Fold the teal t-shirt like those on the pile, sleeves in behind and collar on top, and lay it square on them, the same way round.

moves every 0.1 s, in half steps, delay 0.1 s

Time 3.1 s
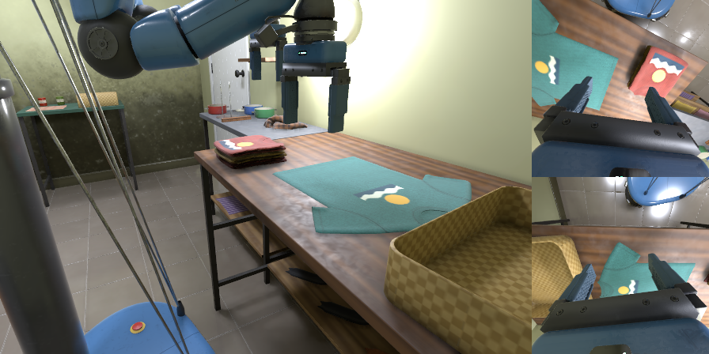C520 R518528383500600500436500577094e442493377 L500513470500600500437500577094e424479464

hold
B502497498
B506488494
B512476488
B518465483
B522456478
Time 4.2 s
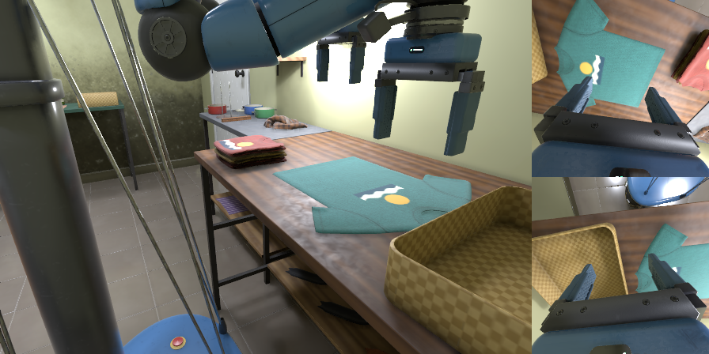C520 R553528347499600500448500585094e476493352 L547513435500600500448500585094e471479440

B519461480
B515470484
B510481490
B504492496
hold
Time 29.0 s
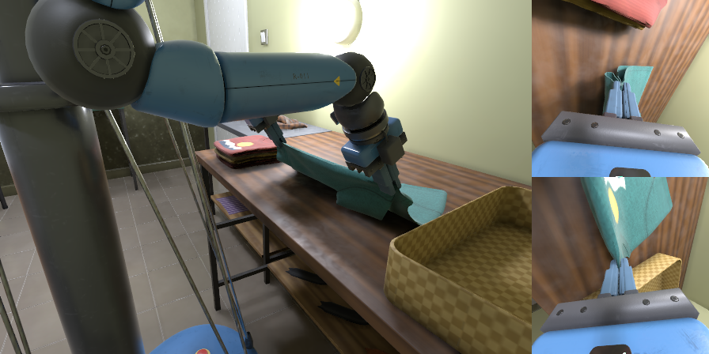C520 R554559382548584526574446540006e460496321 L507559468548584526574445540005e405496422

R476528486503500492500 L474530485504500493500
R476530486504500493500 L476530486503500492500
R476530486504500493500 L476530489503500492500
R479528488504500493500 L478528490504500493500
R479526488504500493500 L479526488504500493500
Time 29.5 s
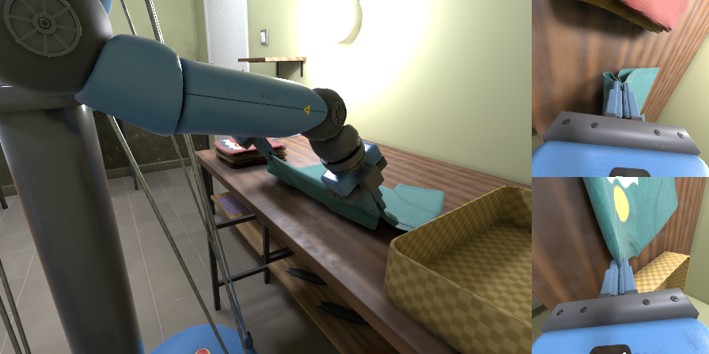C520 R547567378554579529569439538006e455493316 L500567464554579529569439538005e398493421

R481522490502500494500 L482522488503500495500
R482520491501500496500 L482520491502500497500
R484518492502500497495 L484518492502500497500
R486516493 L484516492
R486514493501500498500 L486512493501500498500
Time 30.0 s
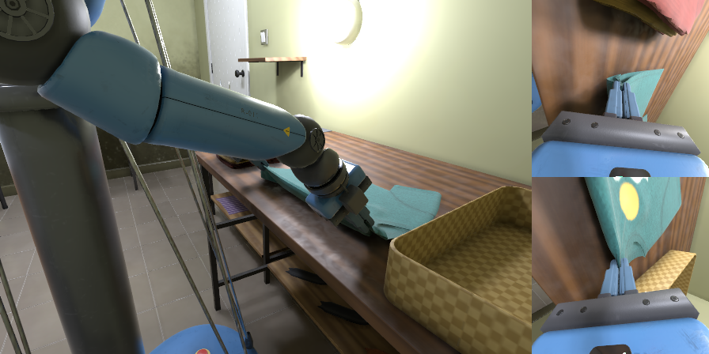C520 R542573375557576531566435537005e453491312 L495573461557576531567435536005e394491422

R487512494 L487512494501500498500
R488510492 L490510493
R490508493501500498500 L490508493501500498500
R491508496 L491508496
R492506497501500498500 L492506497501500498500
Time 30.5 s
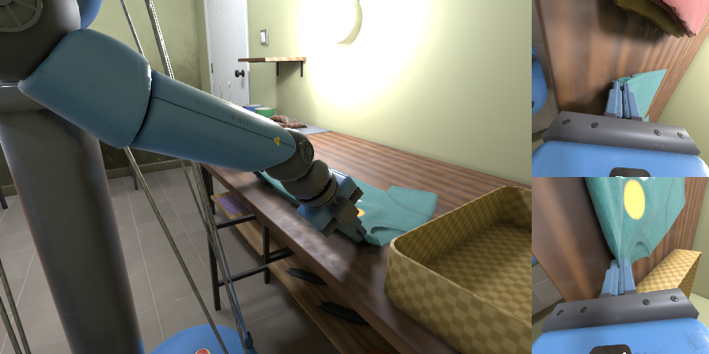C520 R539576373558575531566434536004e454490309 L492576460558575532566434535005e392490424

L495504497
R498500499
hold
hold
hold
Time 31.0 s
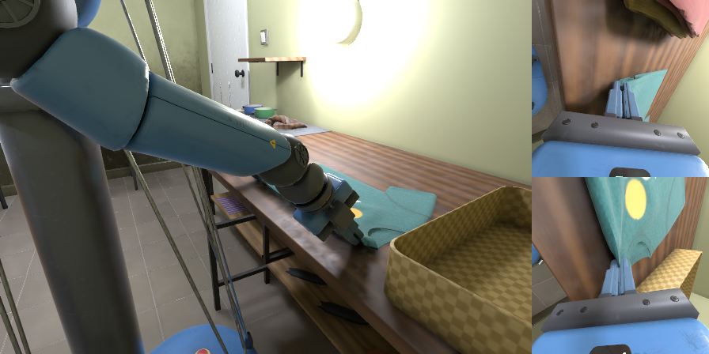C520 R538577373559574532565433536004e454490309 L491577459559574532565433535005e391490424

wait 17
R500500500500500500520 L500498500500500500519
hold
L500500500
hold
hold
hold
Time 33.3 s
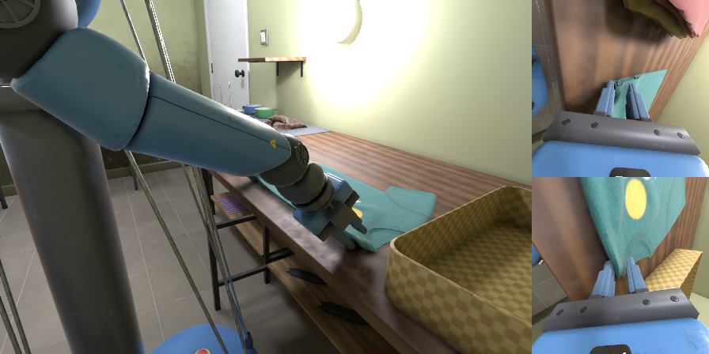C520 R538577373559574532565433536024e454490309 L491577459559574532565433535024e391490424

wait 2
R495500497 L495498497499500502500
R488498492499500502500 L490498493
R486496493498500503500 L487496491499500502500
R486496493498500503500 L484494492498500503500
R487494494498500503500 L486494493497500505500
R487492494498500503500 L490492493
